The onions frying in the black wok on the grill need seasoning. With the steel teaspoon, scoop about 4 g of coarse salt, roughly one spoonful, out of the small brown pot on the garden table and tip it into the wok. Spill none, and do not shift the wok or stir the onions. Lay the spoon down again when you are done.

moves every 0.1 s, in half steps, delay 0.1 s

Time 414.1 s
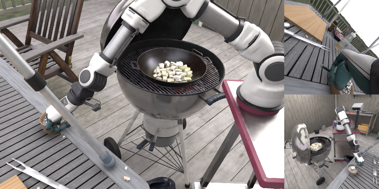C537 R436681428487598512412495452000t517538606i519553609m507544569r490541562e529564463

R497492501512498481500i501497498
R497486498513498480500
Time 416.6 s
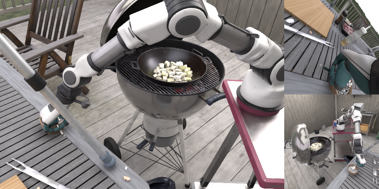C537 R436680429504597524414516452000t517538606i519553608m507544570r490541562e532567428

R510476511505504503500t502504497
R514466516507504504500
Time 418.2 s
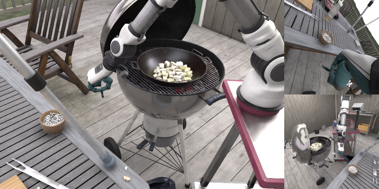C537 R470669477509595530402514486000t518537606i520552608m507544570r490541561e549540456

R564496575500516500500e527482573
R566496579500518500500e530482580
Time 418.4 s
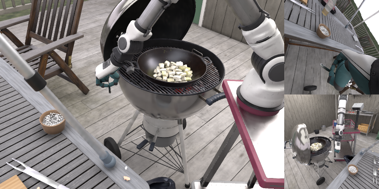C537 R476669486512595530401515493000t518537606i520552608m507544570r490541561e551537461

R567498577500518500500e532486567
R568498573500516500500e531488557
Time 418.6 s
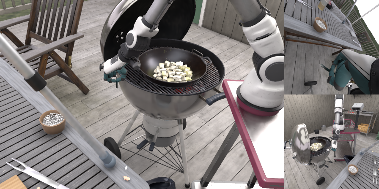C537 R485669497514595529401514501000t518537606i520552608m507544570r490541561e557534474

R568498573500516500500e533488553
R567496574501518498500e532490551
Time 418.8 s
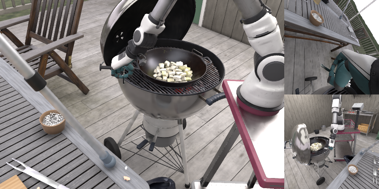C537 R491669503515595528401514506000t518537606i520552608m507544570r490541561e558533477

R568496573501518498500e533492549
R570496574500518500500e535492545
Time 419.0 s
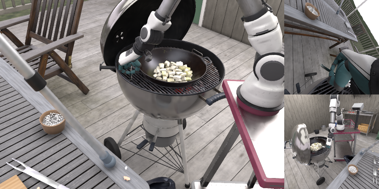C537 R498669512517595527402515512000t518537606i520552608m507544570r490541561e562532483

R570498574500518500500
R569498571500518500500
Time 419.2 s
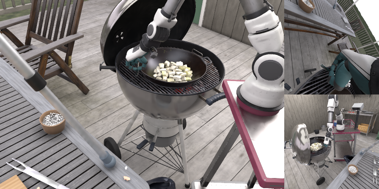C537 R505669520519595526403515519000t518537606i520552608m507544570r490541561e567531489

R570498569500516500500
R569496571497516501500
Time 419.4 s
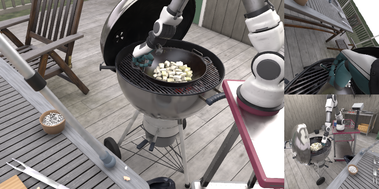C537 R515669530521595523405514527000t518537606i520552608m507544570r490541561e573530496

R566500564489516503500
R560502556482516506500
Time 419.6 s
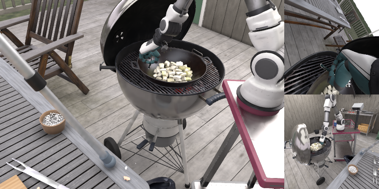C537 R520669536522595522406515531000t518537606i520552608m507544570r490541561e575530499

R554504550476514509500
R551506543472510511500
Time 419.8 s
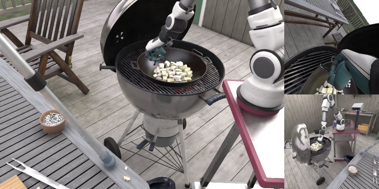C537 R528670543521597511408515537000t518537606i520552608m507544570r490541561e586532511

R551508543469510512500
R547506541467510512500
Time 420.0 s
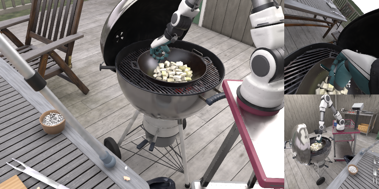C537 R533671548517599500409516539000t518537606i520552608m507544570r490541561e597534520

R542502538464508513500
R537496535460508515500
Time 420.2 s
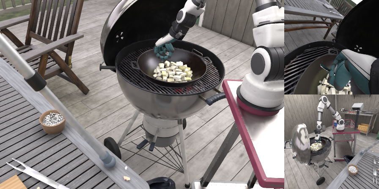C537 R537672551514599490410517540000t518537606i520552608m507544570r490541561e602536525

R524486526456504518500
R516480524454502521500e574556555
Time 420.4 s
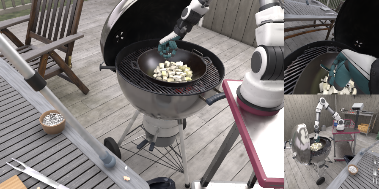C537 R540672554508596475410518540000t518537606i520552608m507544570r490541561e613541532

R512480522454500521500
R512480522454500521500
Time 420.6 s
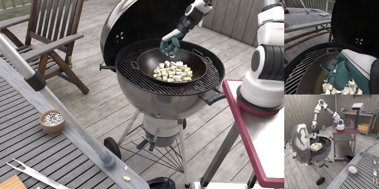C537 R542670556501591459409518537000t518537606i520552608m507544570r490541561e621547538

R513482525454500521500
R515486526454500521500
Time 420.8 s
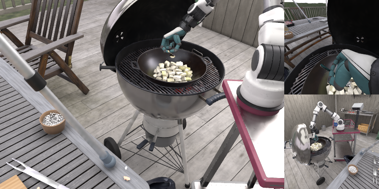C537 R543668558495582444408517534000t518537606i520552608m507544570r490541561e627553543

R513490525455500519500
R512492526455500519500
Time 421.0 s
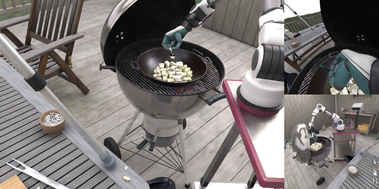C537 R544666561489570430406516531000t518537606i520552608m507544570r490541561e631561548

R514494527452500520500
R515496528455500519500
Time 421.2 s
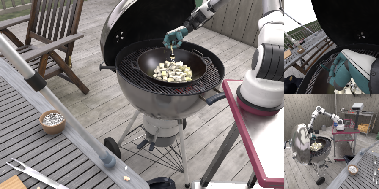C537 R545665564484557419405514528000t518537606i520552608m507544570r490541561e634570553

R514498523462500516500
R510498518470500514500
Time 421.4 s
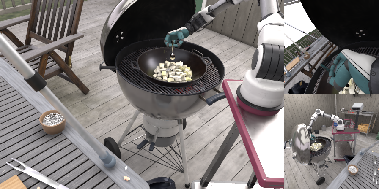C537 R546664568480537409404511526000t518537606i520552608m507544570r490541561e636584558

R507498511479500511500
R506498506487500506500
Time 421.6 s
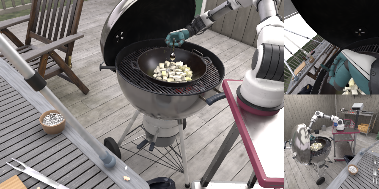C537 R547664569479529407404510525000t518537606i520552608m507544570r490541561e636587559

R503498502
hold
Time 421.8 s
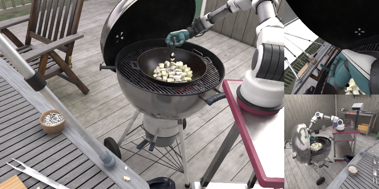C537 R548664570478523405403509524000t518537606i520552608m507544570r490541561e637590560

R501498498500500500500
hold
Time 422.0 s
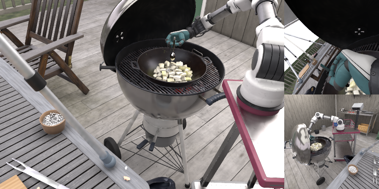C537 R548664570478523405403509524000t518537606i520552608m507544570r490541561e637591560

hold
hold
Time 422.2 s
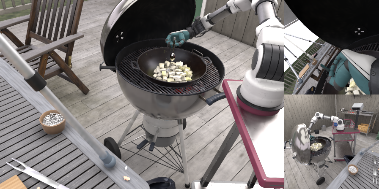C537 R548664570478522405403509524000t518537606i520552608m507544570r490541561e637591560

R500496496
hold
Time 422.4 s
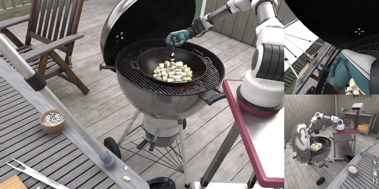C537 R548664570478522405403509524000t518537606i520552608m507544570r490541561e637591560

hold
hold
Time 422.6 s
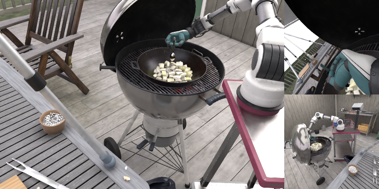C537 R547664570478522405403509524000t518537606i520552608m507544570r490541561e636591560

hold
hold
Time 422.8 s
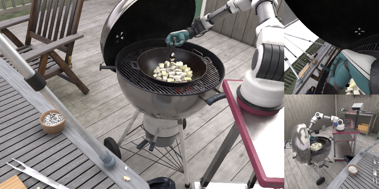C537 R547664570478523405403509524000t518537606i520552608m507544570r490541561e636591560

hold
hold
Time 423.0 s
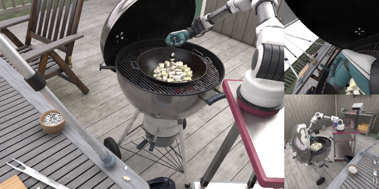C537 R547664570478523405403509524000t518537606i520552608m507544570r490541561e636591560

hold
hold
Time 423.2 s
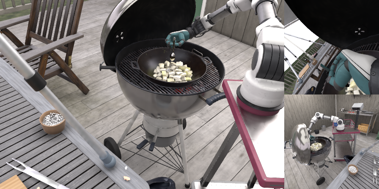C537 R547664570478523405403509524000t518537606i520552608m507544570r490541561e636591560

hold
hold
